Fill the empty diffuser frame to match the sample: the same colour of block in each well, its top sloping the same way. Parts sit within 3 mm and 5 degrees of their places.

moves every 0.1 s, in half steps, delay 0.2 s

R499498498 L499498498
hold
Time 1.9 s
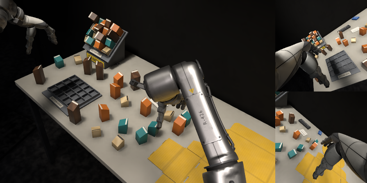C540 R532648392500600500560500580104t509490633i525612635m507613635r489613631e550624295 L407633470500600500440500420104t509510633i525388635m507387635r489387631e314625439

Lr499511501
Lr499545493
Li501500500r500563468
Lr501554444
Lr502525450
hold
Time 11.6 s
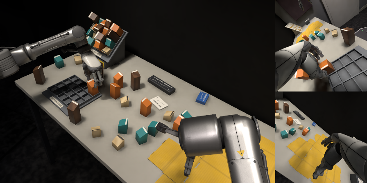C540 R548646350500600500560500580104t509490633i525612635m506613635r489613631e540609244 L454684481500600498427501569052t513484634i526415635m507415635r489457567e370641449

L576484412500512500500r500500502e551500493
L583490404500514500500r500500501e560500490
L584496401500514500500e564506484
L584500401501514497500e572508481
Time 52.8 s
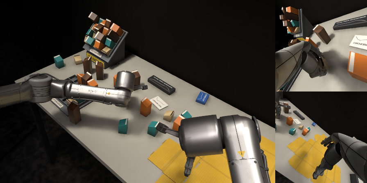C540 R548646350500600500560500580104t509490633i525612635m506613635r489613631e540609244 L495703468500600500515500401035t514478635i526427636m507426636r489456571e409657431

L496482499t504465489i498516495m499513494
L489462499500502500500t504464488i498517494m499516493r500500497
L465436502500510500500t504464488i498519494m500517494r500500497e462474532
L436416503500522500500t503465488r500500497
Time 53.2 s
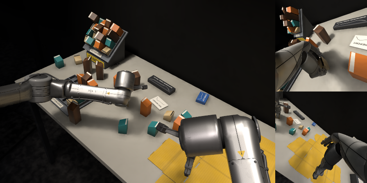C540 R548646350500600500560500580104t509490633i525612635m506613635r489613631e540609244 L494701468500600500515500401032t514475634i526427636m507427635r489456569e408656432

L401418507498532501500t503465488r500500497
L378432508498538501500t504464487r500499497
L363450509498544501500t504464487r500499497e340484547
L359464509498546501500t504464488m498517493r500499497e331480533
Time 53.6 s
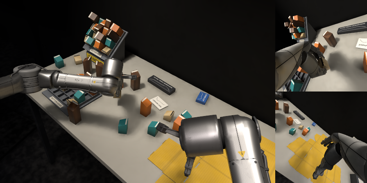C540 R548646350500600500560500580104t509490633i525612635m506613635r489613631e540609244 L479686469500600501497501400032t514475634i527428635m508427635r489456565e385652443

L357480509496546501500t504465488r500499497e323480515
L355492508496548501500t504465488
L355504508498548501500t504465488r500499499
L357518509498546501500t504464488r500499499
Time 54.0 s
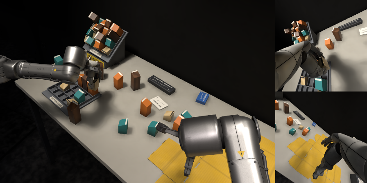C540 R548646350500600500560500580104t509490633i525612635m506613635r489613631e540609244 L450679471501600500464501407032t514475634i527428635m507427635r489455561e348648447

L374540508498540501500t504464488
L396554506498534501500t504464488
L434554504498522501500t504464488
L469542502500510500500t504465488
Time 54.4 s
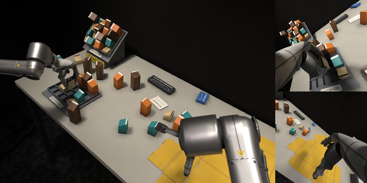C540 R548646350500600500560500580104t509490633i525612635m506613635r489613631e540609244 L423685473500600500437500422032t514475634i527428635m507427635r489454560e315642438

L491524499t504465488
Lt504464488
Lt504464488
Lt504464488
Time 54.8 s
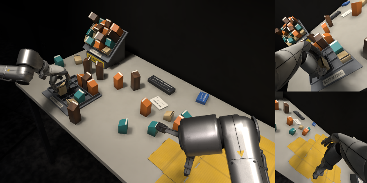C540 R548646350500600500560500580104t509490633i525612635m506613635r489613631e540609244 L417693473500600500431500427032t514475634i527428635m507427635r489454560e311643436

Lt504465488
L499504496502496499500t504465488
L501510496503492501500t504464488e505508502
L501516496503494501500t504464488
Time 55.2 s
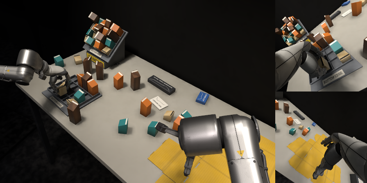C540 R548646350500600500560500580104t509490633i525612635m506613635r489613631e540609244 L416693473500600500432500427032t514475634i527428635m507427635r489454560e311644436

L501516497t504464488
L499516498t504464488
L497516499t504464488
L497516499t504464488
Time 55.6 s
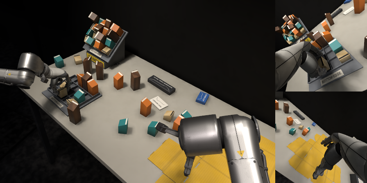C540 R548646350500600500560500580104t509490633i525612635m506613635r489613631e540609244 L417696473500600502434501425032t514475634i527428635m507427635r489454560e312646436

L497516499t504465488
L497514499t504465488
L499510498t504464488
Lt504464488
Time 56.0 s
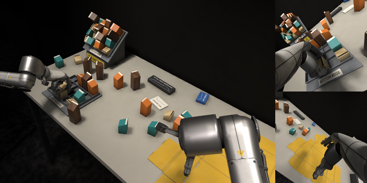C540 R548646350500600500560500580104t509490633i525612635m506613635r489613631e540609244 L417700473499600501434501425032t514475634i527428635m507427635r489454560e312648435

Lt504464488
Lt504464488
Lt504464488i496519494
L497498499t503473492i497514496m499513495
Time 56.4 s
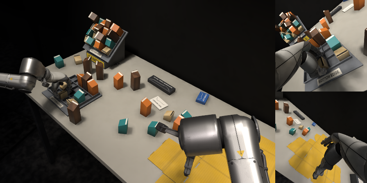C540 R548646350500600500560500580104t509490633i525612635m506613635r489613631e540609244 L417701473500600502434501425032t514475634i527428635m507427635r489454560e312649435

L497500499t501491498i499505499m500504499
Lt500501500i501500500m501500500
Li501500500m500499500
Li501499500
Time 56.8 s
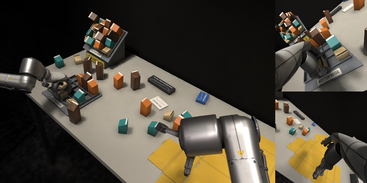C540 R548646350500600500560500580104t509490633i525612635m506613635r489613631e540609244 L417701473500600502434501425034t514477634i526427636m507426636r489454560e312649435

L499498498t500500499i500499500m500499500
L499494498t500502500i500497500m500497500
L501482497t499505500i500492500m500493500r500501503
L506466494500498500500t499507500i499490499m500491499r500501506
L526444483500494500500t499504500i499493500m500493500r500501507
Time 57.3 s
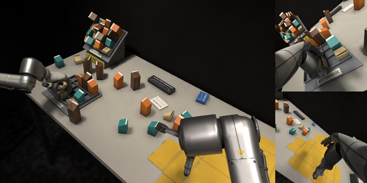C540 R548646350500600500560500580104t509490633i525612635m506613635r489613631e540609244 L417701472500600502434501425039t514479634i527424636m507423636r489454560e312648435

L550426468500490500500i499497500r500501506
L577428452500484500500t500499500r500501505
L597440439500478500500r500501504
L610456432498476501500e645522541
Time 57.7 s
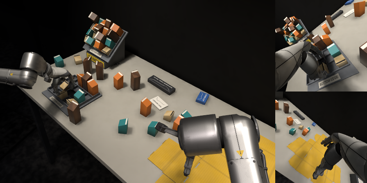C540 R548646350500600500560500580104t509490633i525612635m506613635r489613631e540609244 L424688468500600502438501421052t513484634i526415636m507415636r489455568e322647440

L614466431498474501500r500501501
L615476429500474500500
L614484427500474500500e666500508
L615492429500476500500e654456506
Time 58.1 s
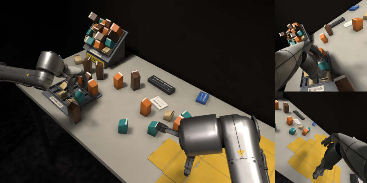C540 R548646350500600500560500580104t509490633i525612635m506613635r489613631e540609244 L448680454500600500454500411051t513483634i526415636m507415636r489456571e355652447

L615500429500476500500e651422501
L613508429500474500500e646416488
L609516430499474498500e643418472
L599526438499478498500e628430460
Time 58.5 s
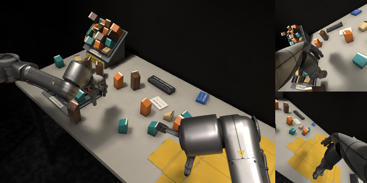C540 R548646350500600500560500580104t509490633i525612635m506613635r489613631e540609244 L472680439499600501472500404051t513483634i526415636m507415636r489457571e387639446

Re503510503 L582534448499482498500e605458455
L552534467499488498500e565492467
L524532483499494498500
L506518494
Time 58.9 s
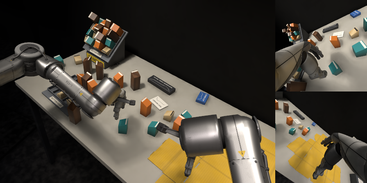C540 R548646350500600500560500580104t509490633i525612635m506613635r489613631e540610244 L493686426499600501487501401051t513483634i526415636m507415636r489457571e409630438

hold
hold
hold
L498522501499500498500t500498501i500502500m500502500
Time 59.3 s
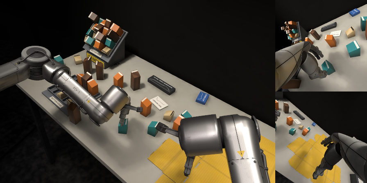C540 R548646350500600500560500580104t509490633i525612635m506613635r489613631e540610244 L495689425499600501489500401051t513483634i526415636m507415636r489457571e411632437

L497546503t501495501i500505500m500506500
L496548501499502498500t501495500i500505500
L496536499t501495500i500506500m500506500
L496520499t501495500i500506500m500506500
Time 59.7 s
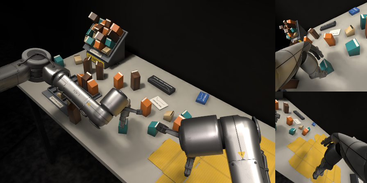C540 R548646350500600500560500580104t509490633i525612635m506613635r489613631e540610244 L495696425500600500489500401045t514480635i526419636m507419636r489457571e410636436

Li500506500m500506500
Lt501495500i500506500m500506500
Lt501493498i500504499m499504498
Lt502478494i499509497m499509496r500499497
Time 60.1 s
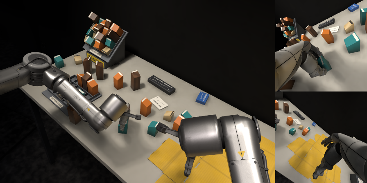C540 R548646350500600500560500580104t509490633i525612635m506613635r489613631e540610244 L494700425500600500488500401035t514477635i526425636m507425636r489457571e410638436

L498496501t504466488i498514495m499514493r500500497
L496482501t504464487i498517495m499516493r500500497
L489464506t504465488i498518495m499517494r500500497e491472510
L467442522500506500500t503466488r500500497
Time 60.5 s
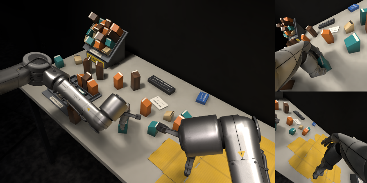C540 R548646350500600500560500580104t509490633i525612635m506613635r489613631e540610244 L494698426501600500488500401032t515474634i526426635m507426635r489457568e410638436

L443428543500512500500t503466488r500500497
L420430563500516500500t503465488r500499497
L403442576500520500500t503465487m500517493r500499497e379456548
L393458582498522501500t503465487r500499497e364462543
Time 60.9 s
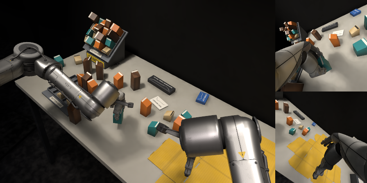C540 R548646350500600500560500580104t509490633i525612635m506613635r489613631e540610244 L484685434501600500481501402032t515474634i526426635m506426635r489456564e396628444

L392466584498522501500t503465487e354468531
L390474587500522500500t503465488r500499498e352474517
L390480587500522500500t503466488e353474504
L390488585500522500500t503465487r500498499e356476493
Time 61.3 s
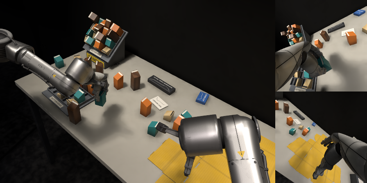C540 R548646350500600500560500580104t509490633i525612635m506613635r489613631e540610244 L462678452501600500465500406032t515474634i526426635m507426635r489455561e365621451

L388492585500522500500t503465487
L388494587500522500500t503465487
L388500587500522500500t503465487
L390504587500522500500t503465487e403476464
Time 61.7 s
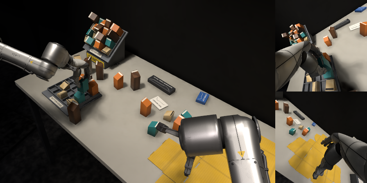C540 R548646350500600500560500580104t509490633i525612635m506613635r489613631e540610244 L439676470501600500449500414032t515474634i526426635m507426635r489453560e336616448

L392510584500522500500t503465487e417472463
L400516579499520498500t503465487
L412522569499518498500t503465487
L438524547500512500500t503465487
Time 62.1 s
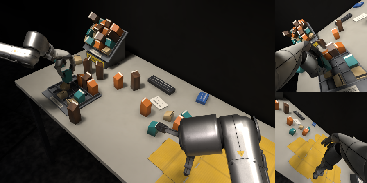C540 R548646350500600500560500580104t509490633i525612635m506613635r489613631e540610244 L417679489501600499436500423032t515474634i526426635m507426635r489453560e317611440

L464522525502506499500t503465487
L486514509t503465487
Lt503465487
Lt503465487
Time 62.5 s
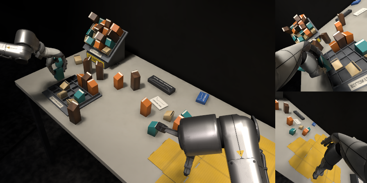C540 R548646350500600500560500580104t509490633i525612635m506613635r489613631e540610244 L408684496501600500431501427032t515474634i526426635m507426635r489453560e313612438

Lt503465487
Lt503465487
Lt503465487
Lt503465487
Lt503465487
Lt503465487
Lt503466487
Lt503466487
Lt503466487
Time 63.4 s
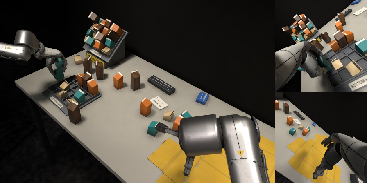C540 R548646350500600500560500580104t509490633i525612635m506613635r489613631e540610244 L408684496501600500431501427032t515474634i526426635m507426635r489453560e313612438

L501500496501500502500t503466488
L500506494t503466488
L499518492499500503500t503466488
L498532494t503466488
L499536498t503466488
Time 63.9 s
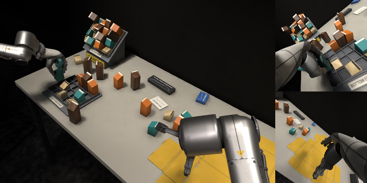C540 R548646350500600500560500580104t509490633i525612635m506613635r489613631e540610244 L408686495500600500431499427032t515474634i526426635m507426635r489453560e313613438

L498532501t503466488
L497524499t503466488
L499518498t503466488
L499516498t503466488
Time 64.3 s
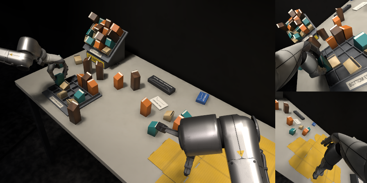C540 R548646350500600500560500580104t509490633i525612635m506613635r489613631e540610244 L408693495499600499431499427032t515474634i526426635m507426635r489453560e314616439

L499516498t503466488
L499514498t503466488
L497510499t503466488
L497506499t503466488
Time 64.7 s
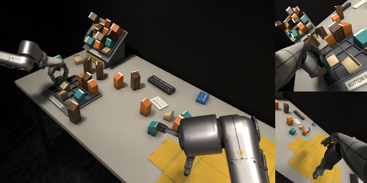C540 R548646350500600500560500580104t509490633i525612635m506613635r489613631e540610244 L408697495499600499431499427032t515474634i526426635m507426635r489453560e314618439

Lt503466488
Lt503466488
Lt503466488
Lt503466488
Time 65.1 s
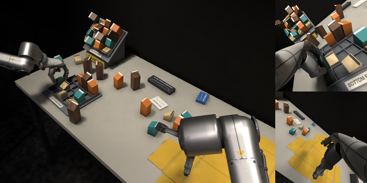C540 R548646350500600500560500580104t509490633i525612635m506613635r489613631e540610244 L408697495499600499432499427032t515474634i526426635m507426635r489453560e314619439

L499500498t501482496i498509498m499509497
Lt500499500i500501500m500501500
Lt500501500i500499500m500499500
hold
Li500499500m500499500
L499498498t500500499i500499500m500499500
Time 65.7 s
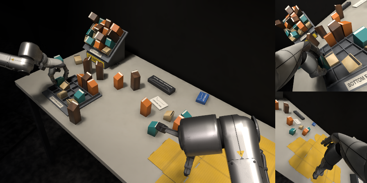C540 R548646350500600500560500580104t509490633i525612635m506613635r489613631e540610244 L408698495499600499432499427036t514477634i526425635m507424635r489453560e314619439

L499488498t499504500i500495500m500495500
L501472497t499507500i500491500m500492500r500502505
L515454488t499507500m500492500
L541440473500498500500t499504500r500501506
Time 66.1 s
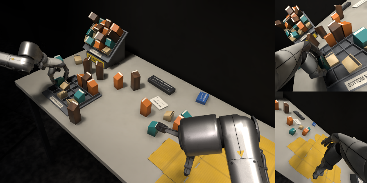C540 R548646350500600500560500580104t509490633i525612635m506613635r489613631e540610244 L408695495500600499432499427044t514480634i526419636m507420636r489454561e314618439

L574438456500496500500t500501500m499499500r500501506e538484519
L600446440500494500500i499500500r500501505e559494528
L614458431500494500500t500499500r500501504e578506535
L617468428500494500500r500501502e591514536
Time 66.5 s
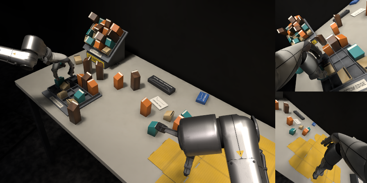C540 R548646350500600500560500580104t509490633i525612635m506613635r489613631e540610244 L422684486500600499434499425052t513484634i526415635m507415636r489456569e321615442

L619474427500494500500e601518535
L619478427502494499500e616514530
L619484427502494499500
L619486429500494500500
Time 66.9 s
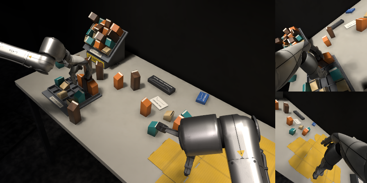C540 R548646350500600500560500580104t509490633i525612635m506613635r489613631e540609244 L448678471500600500437500422052t513483634i525415635m506416636r489457571e342618449

L621488428500494500500
L621492427500494500500e638510497
L618496425502494499500e639506486
L619500427502494499500e638510478
